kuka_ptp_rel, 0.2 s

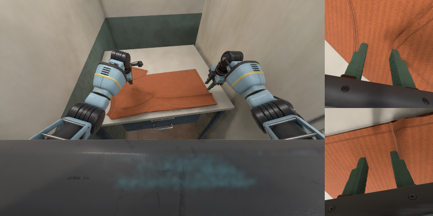R joints 66 24 -35 54 -130 87 -87, 626 -295 220, 17 17 -97, -97 -13 -20, 36. L joints 63 5 -23 55 13 -84 -67, 669 208 230, 38 6 -92, -91 -12 -39, 36. Torso joints 512. Base. Head 0 54. Camera 93 0 714, 58 0 -81, 0 -100 0

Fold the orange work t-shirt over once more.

R: PTP_REL {A1 0.14, A2 -0.13, A3 -0.03, A4 -0.41, A5 -0.02, A6 -0.11, A7 -0.17}
L: PTP_REL {A1 0.16, A2 -0.05, A3 -0.07, A4 -0.39, A5 0.05, A6 0.19, A7 -0.02}
SET_base({forward 1.2, left 0.1, turn_left 0.00})
